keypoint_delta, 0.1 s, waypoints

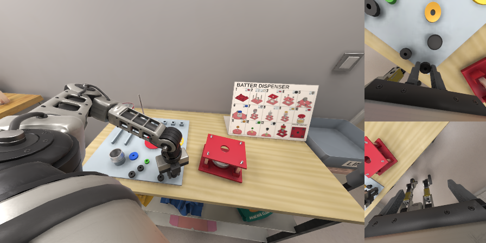R 338 202 60, 0 100 0, 78 0 -63, 110. L -35 486 256, 1 100 0, 93 -1 37, 26. Base. Head 39 39. Camera 532, 0 63 78, 100 0 0

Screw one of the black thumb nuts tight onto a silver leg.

R500500499 L520460510490500496510500504 B500500500 E499500
